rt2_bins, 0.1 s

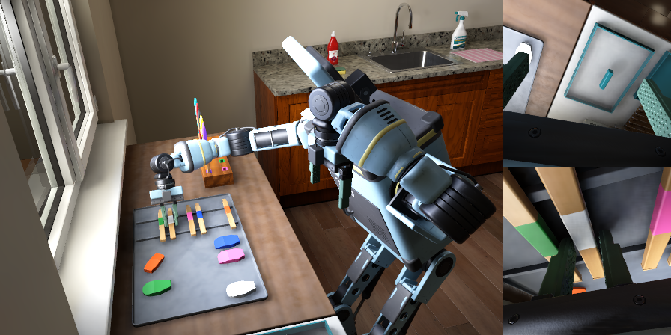R 625 -337 23, 8 46 -88, -99 17 0, 25. L 353 238 385, 0 0 -100, 0 100 0, 110. Base. Camera 814 972 903, -32 -83 -47, -92 38 -6

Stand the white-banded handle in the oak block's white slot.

0 128 128 128 128 128 128 254 128 128 128 128 128 128 0 128 128 128
